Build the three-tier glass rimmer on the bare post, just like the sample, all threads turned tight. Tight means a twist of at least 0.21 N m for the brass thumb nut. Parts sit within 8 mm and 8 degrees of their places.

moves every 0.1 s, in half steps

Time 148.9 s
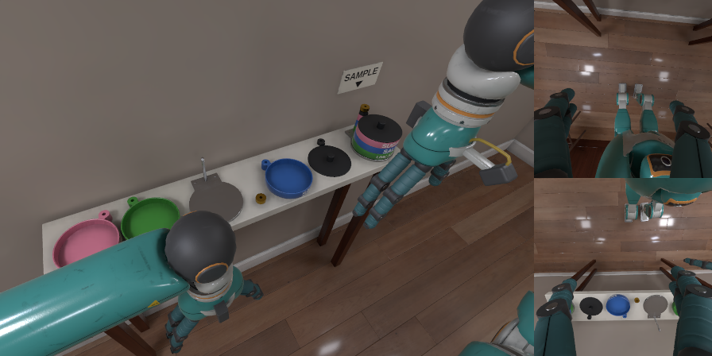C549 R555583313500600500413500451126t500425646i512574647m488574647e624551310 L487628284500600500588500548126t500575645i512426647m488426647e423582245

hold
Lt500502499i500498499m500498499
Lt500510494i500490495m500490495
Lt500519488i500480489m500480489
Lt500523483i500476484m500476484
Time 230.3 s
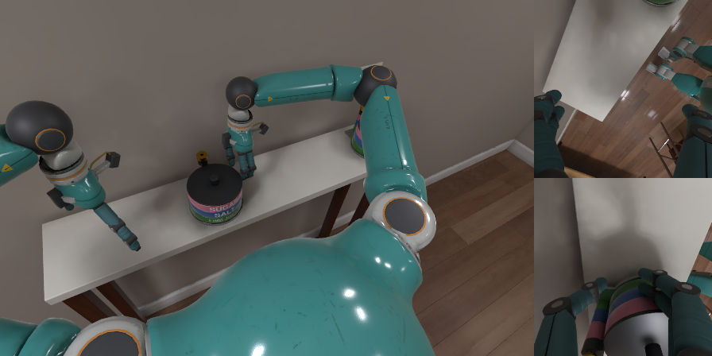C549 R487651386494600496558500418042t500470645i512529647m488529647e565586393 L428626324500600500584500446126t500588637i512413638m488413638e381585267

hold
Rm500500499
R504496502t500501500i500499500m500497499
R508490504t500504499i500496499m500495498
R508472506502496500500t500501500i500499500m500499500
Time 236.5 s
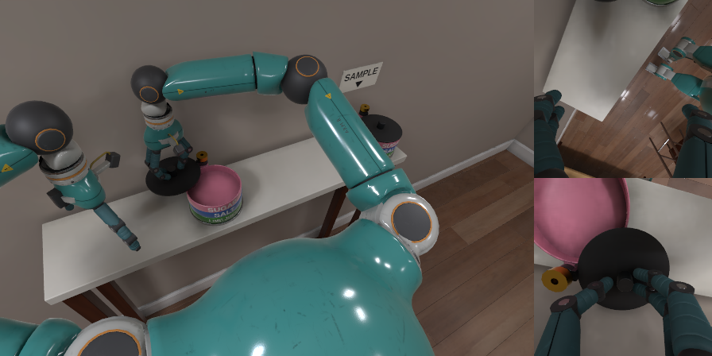C549 R447639373500600499427499432025t500478645i512521647m488520647e522576378 L428626324500600500584500446126t500588637i512413638m488413638e381585267

Rt500504500i500495500m500494500
Rt500504500i500495500m500494500
Rt500504500i500495500m500494500
Rt500504500i500495500m500499499
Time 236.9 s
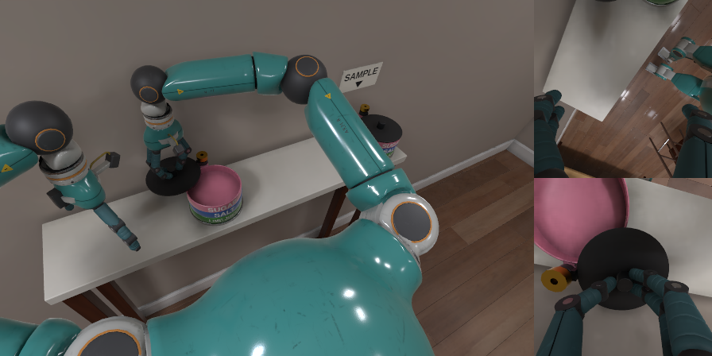C549 R447639373500600499427499431016t500483645i512516647m488515648e522576378 L428626324500600500584500446126t500588637i512413638m488413638e381585267

R504498498502496504500t500504500i500495500m500500499
R508494496503490510500t500501500i500499500m500497499
R513492487503478510500t500504498i500496498m500492498
R519494481502466506500t500508497i500493497m500489497
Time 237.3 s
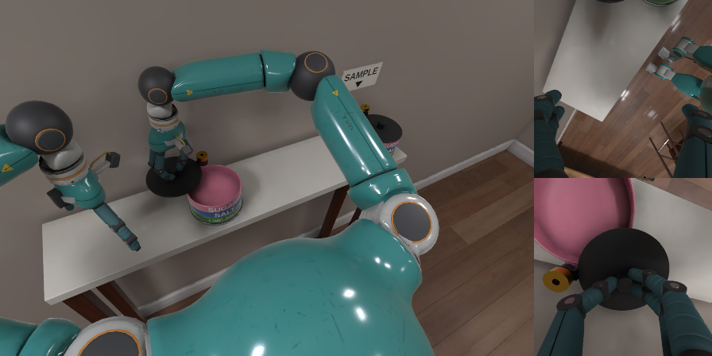C549 R449638372495600501433497426014t500484645i512515647m488515647e526575380 L428626324500600500584500446126t500588637i512413638m488413638e381585267

R519498481500462504500t500509497i500492497
R517500485500468500500t500510496i500492497m500490496
R512500491500480500500i500492497m500489496
Rt500511495i500491496
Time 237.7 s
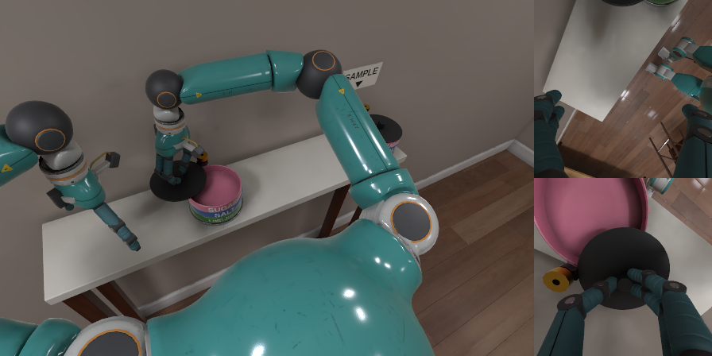C549 R452638368493600500452496412012t500485645i512514646m488514647e530575382 L428626324500600500584500446126t500588637i512413638m488413638e381585267

hold
Rm500488496
R502500500
R508500496500488500500
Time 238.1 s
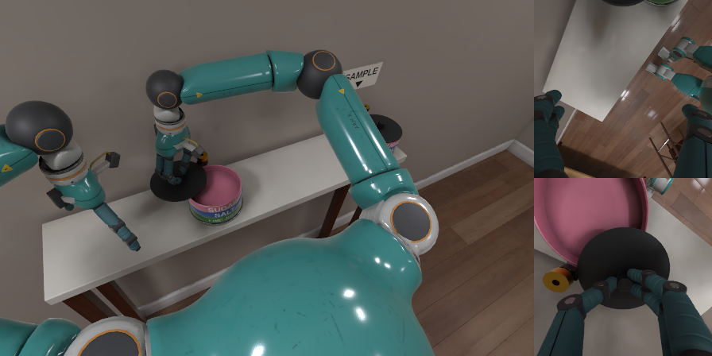C549 R452638368493600500452496412012t500485645i512514646m488514647e530575382 L428626324500600500584500446126t500588637i512413638m488413638e381585267

R516498491502474500500
R525498487502462500500
R531498486502454498500
R533500488502448498500
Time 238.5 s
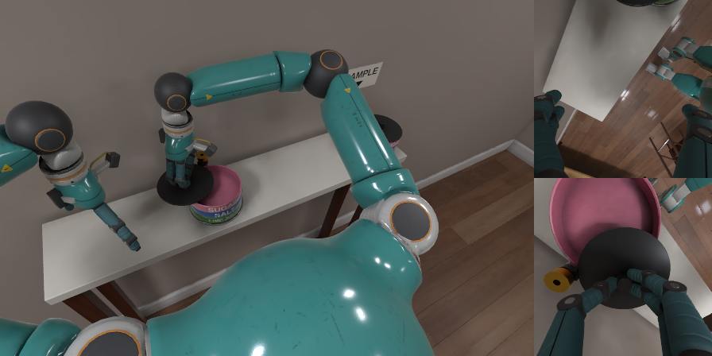C549 R458638365494600499481498402012t500485645i512514646m488514647e533575384 L428626324500600500584500446126t500588637i512413638m488413638e381585267

R536500490500446500500
R538500494500446500500
R540498498500446500500
R538498502500446500500
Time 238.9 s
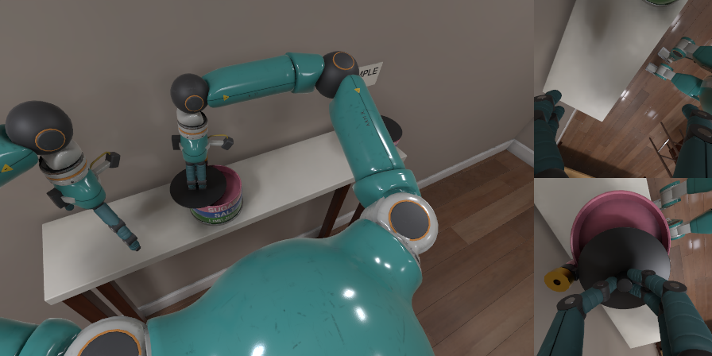C549 R466638364494600496521498402012t500485645i512514646m488514647e540577387 L428626324500600500584500446126t500588637i512413638m488413638e381585267

R536500506500448500500e533504510
R534500508500450500500
R531500510500454500500
R524500509500464500500
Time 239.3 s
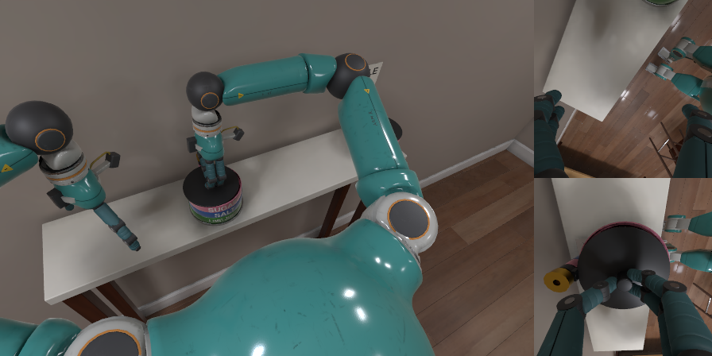C549 R473638366496600494554498416012t500485645i512514646m488513647e547579389 L428626324500600500584500446126t500588637i512413638m488413638e381585267

R516500507500476500500
R506500504500488500500
hold
R500500500
hold
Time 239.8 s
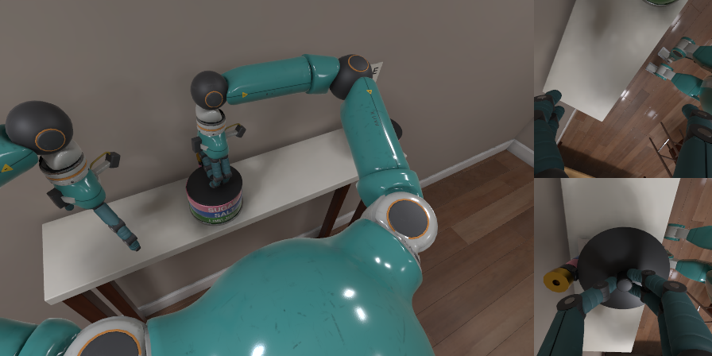C549 R474638366496600494561498421012t500485645i512514646m488513647e549580390 L428626324500600500584500446126t500588637i512413638m488413638e381585267

Rt500509496i500494498m500492497
Rt500503499i500498499m500497499
R500498500t500499500i500501500m500501500
R500496500t500498500i500502500m500502500
Rt500497500i500503500m500503500
R500496500t500496500i500504500m500504500
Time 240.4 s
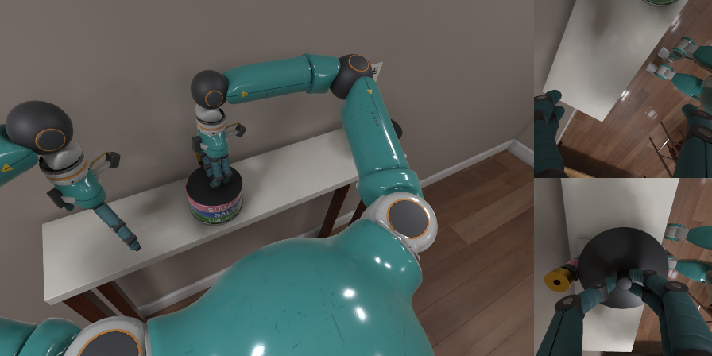C549 R474638366496600494561498421017t500482645i512516646m488516647e549580390 L428626324500600500584500446126t500588637i512413638m488413638e381585267

R500490502502498500500t500490500i500510500m500512499
R496472506502488500500t500492500m500510499
R493456512504476502500
R482460533506454504500
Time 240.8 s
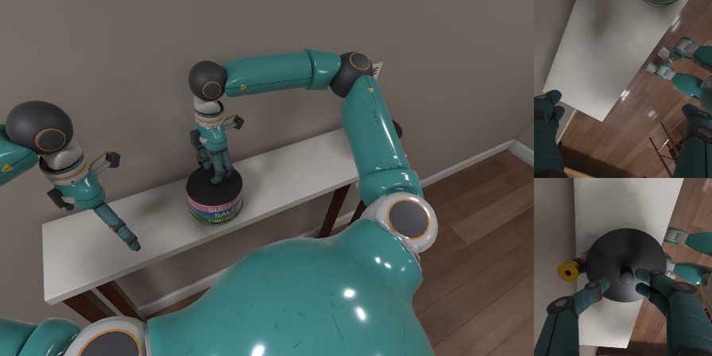C549 R474632368496600495568499426035t500473645i512525646m488526646e548578389 L428626324500600500584500446126t500588637i512413638m488413638e381585267

R471478554508436506500
R463500568510428505500
R463516566512430505500
R474532547510450503500
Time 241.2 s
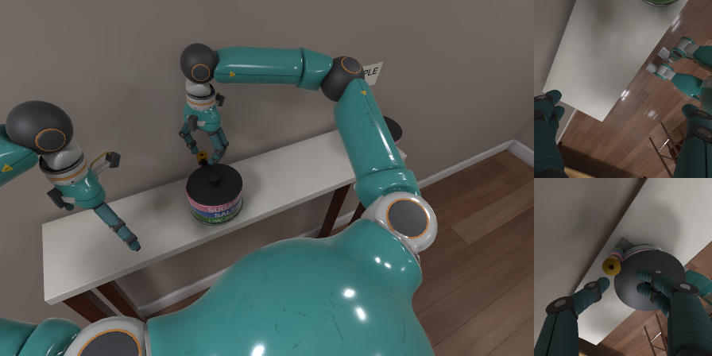C549 R466631381494600500594506467036t500473645i512526646m488527646e544582390 L428626324500600500584500446126t500588637i512413638m488413638e381585267

R485536527506472502500e496518504
R495526512e498508502
hold
hold
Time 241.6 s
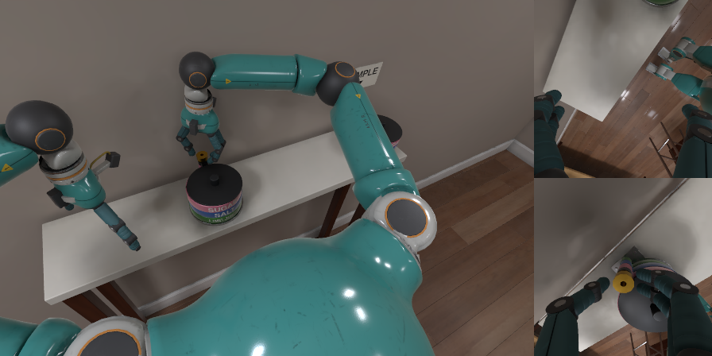C549 R464636385493600501598507479036t500473645i512526646m488527646e543584390 L428625324500600500584500446126t500588637i512413638m488413638e381585267

hold
hold
R500500500500502500500t500504500i500497500m500496500
R500500500500506502500t500512500i500489500m500489500
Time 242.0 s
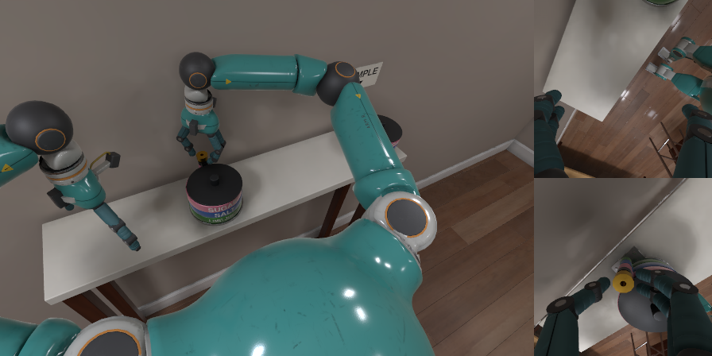C549 R464636384493600502597508478033t500475645i512524646m488525646e543584390 L428626324500600500584500446126t500588637i512413638m488413638e381585267

R500500500500512502500m500489500
R500500500500524500500t500507500i500489500m500489500
R500500500500560498500t500503498i500501499m500501499
R500500500500596500500t500508496i500498498m500497498
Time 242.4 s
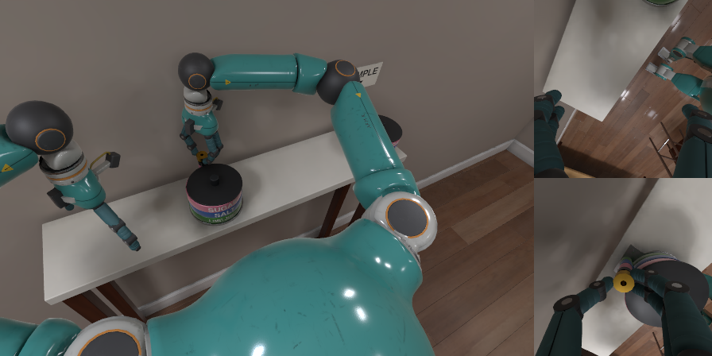C549 R464636385493600504585508448023t500479646i512519647m488520647e543583390 L428626324500600500584500446126t500588637i512413638m488413638e381585267

R500502500500614500500t500514493i500494496m500493496
R500500498500620500500t500512495m500491496e487478489
R500498498500620500500t500513496i500492498m500488497
R500498498500620500500m500489497
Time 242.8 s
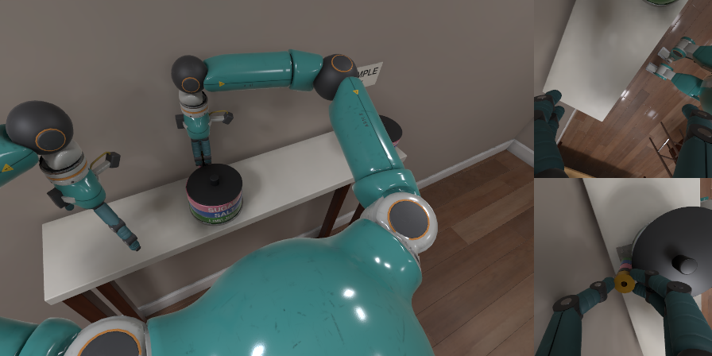C549 R465636385499600508515508401020t500481645i512517645m488520646e540579388 L428626324500600500584500446126t500588637i512413638m488413638e381585267

R500498500500620500500
R500498500500620500500t500513495e485480487
R500500500500620500500
R498500500500614500500
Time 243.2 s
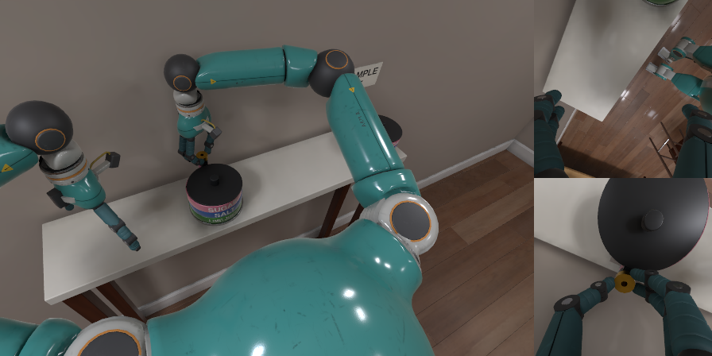C549 R465636384506600506433508426020t500482645i512517646m488520646e537575385 L428625324500600500584500446126t500588637i512413638m488413638e381585267

R498498500500592500500
R500498500500564502500
R500498500500552502500
R500500500500548500500e496486492
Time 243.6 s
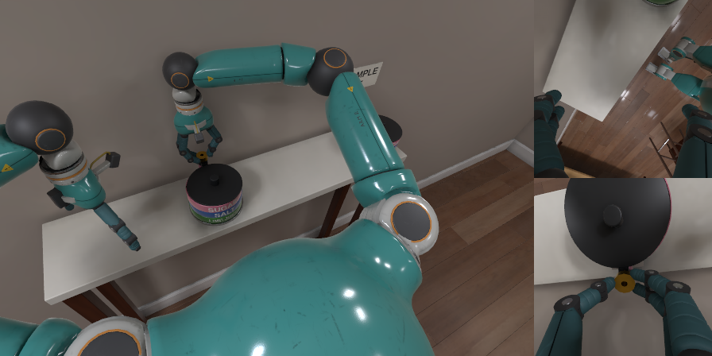C549 R465636384507600502406508466020t500482645i512517646m488520646e536574384 L428626324500600500584500446126t500588637i512413638m488413638e381585267

R498500500500544500500e491462478
R498498500500526500500
hold
hold
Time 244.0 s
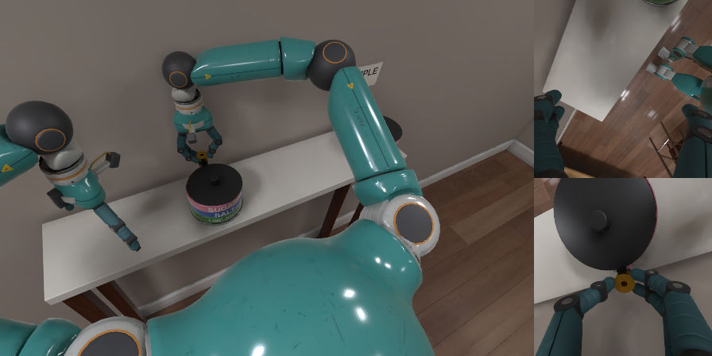C549 R465636384508600501402508481020t500481645i512517646m488520646e535569381 L428626324500600500584500446126t500588637i512413638m488413638e381585267

R500498502500500500500
Rt500509497i500495498m500492497
R500500500500496500500t500503499i500498499m500497499
R500500500500492500500t500499500i500501500m500501500
R498500502500488500500t500498500i500502500m500502500
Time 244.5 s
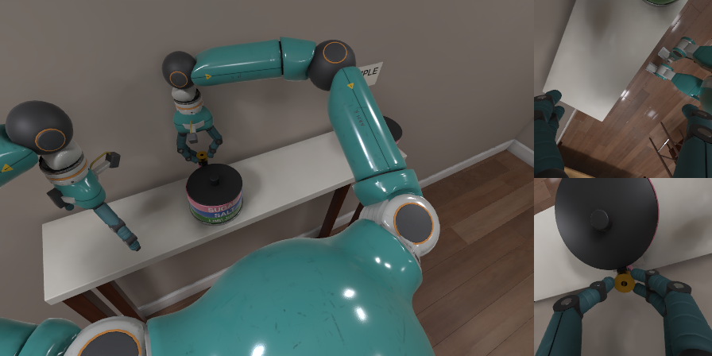C549 R465636384508600501403508478023t500480645i512519646m488521647e535569382 L428626324500600500584500446126t500588637i512413638m488413638e381585267

R500500502502474500500t500497500i500503500m500503500
R500500500502436500500t500497500i500504500m500504500
R500500498500400500500t500497500m500502500e506506506
R500500500500384500500
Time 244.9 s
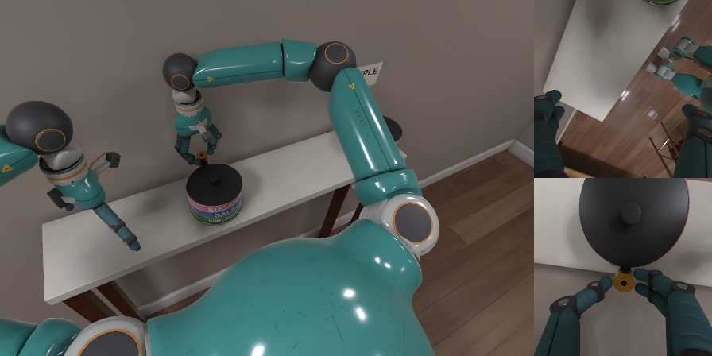C549 R465636384505600506428508431030t500476646i512523646m488524647e536570382 L428626324500600500584500446126t500588637i512413638m488413638e381585267

R500500500500380500500
R502500500500380500500t500499500i500501500
R502500500500380500500
R500500500500380500500i500501500
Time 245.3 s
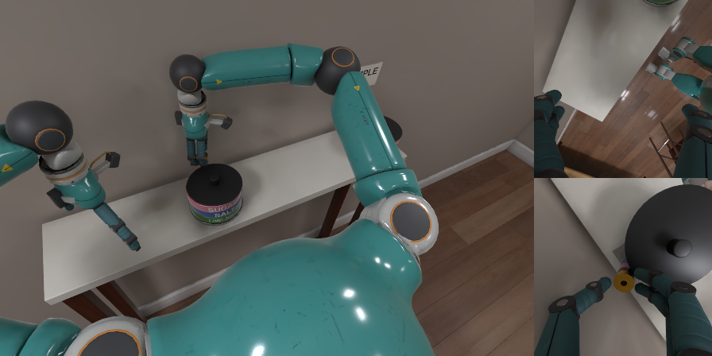C549 R465636385500600508497508400031t500475646i512523646m488524647e540574386 L428626324500600500584500446126t500588637i512413638m488413638e381585267

R500502500502382500500e515514511
R502500500502380500500
R500498500500380500500
R500502500500380500500
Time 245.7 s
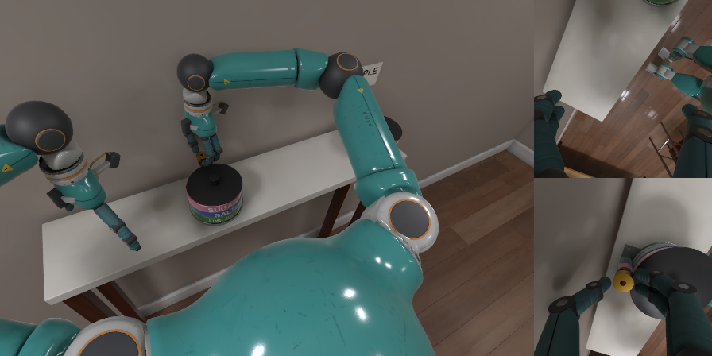C549 R464636384493600504582508443032t500475646i512524646m488524647e543578388 L428626324500600500584500446126t500588637i512413638m488413638e381585267

R500500502500392500500
R502500500500434500500
hold
hold
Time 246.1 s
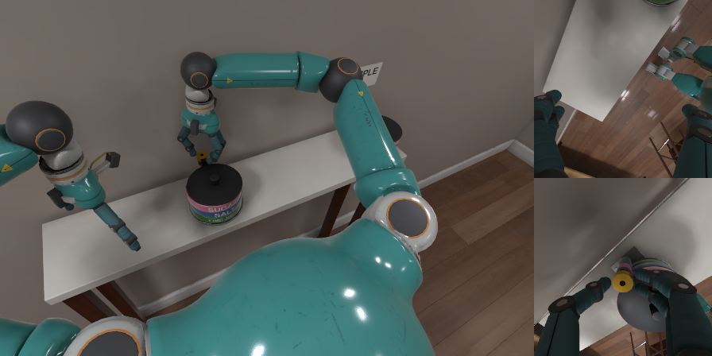C549 R465636384492600501598508480032t500475646i512524646m488524647e544582390 L428626324500600500584500446126t500588637i512413638m488413638e381585267

R498500500t500501500m500499500
R498500500502502500500t500510500i500492500m500491500
R498500500502506500500t500512500i500489500m500488500
R498500500500512500500t500502500i500489500m500493500
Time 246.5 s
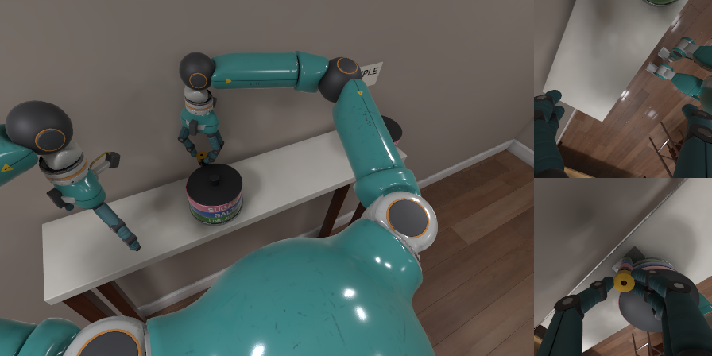C549 R464636384492600502597508477022t500480647i512519647m488518647e543581390 L428626324500600500584500446126t500588637i512413638m488413638e381585267

R500502500500524498500t500503498i500500499m500500499
R500502500500560500500t500509495i500497497m500496497e496482492
R500502500500598500500t500515493i500494496m500492496
R500500500498616500500t500509496i500496498m500495498
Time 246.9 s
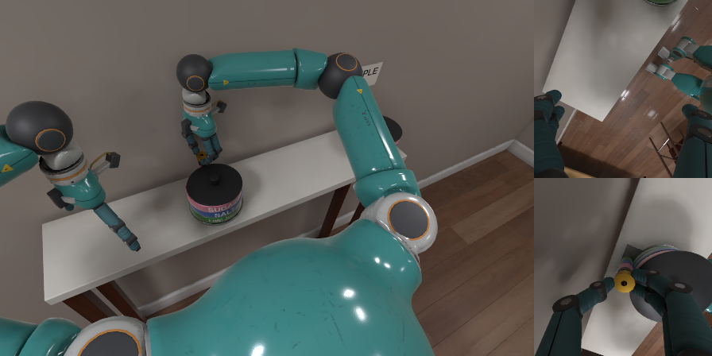C549 R464636385495600506572508431021t500481645i512519646m488518646e542578388 L428626324500600500584500446126t500588637i512413638m488413638e381585267

R500498500500620500500t500509497i500495499m500495498
R500498500500620500500i500494498m500494498
R500498498500620500500t500511497i500493498m500492498e483476485
R500498498500620500500i500492498
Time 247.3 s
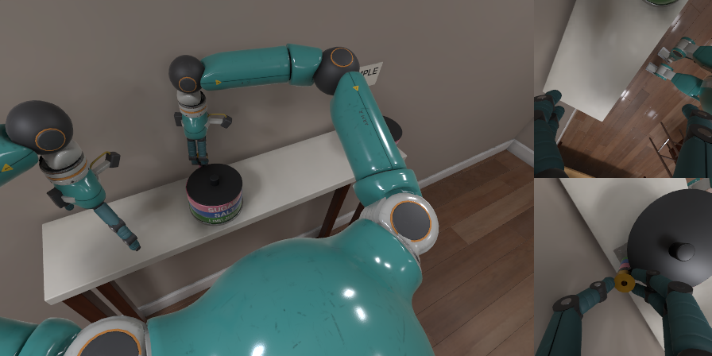C549 R464636385500600508504508400021t500481645i512519646m488518646e539574386 L428625324500600500584500446126t500588637i512413638m488413638e381585267

R500498498500620500500
R500500500500620500500t500512496
R500498500500620500500
R500498500500620500500t500512495i500491497m500491497
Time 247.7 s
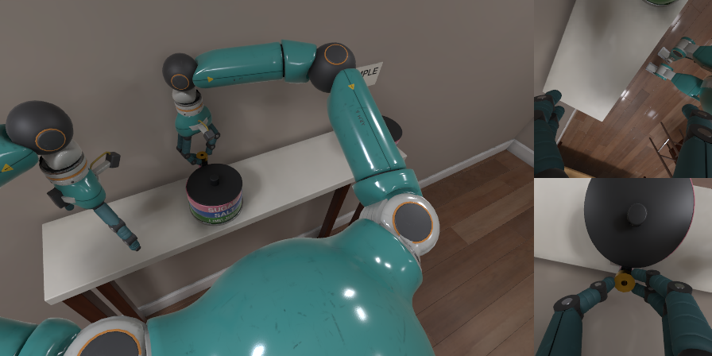C549 R465636385507600504419508443021t500481645i512519646m488518646e536571383 L428626324500600500584500446126t500588637i512413638m488413638e381585267

R500500500500612500500e491482486
R498498500500570500500t500513495
R498498500500526500500
hold
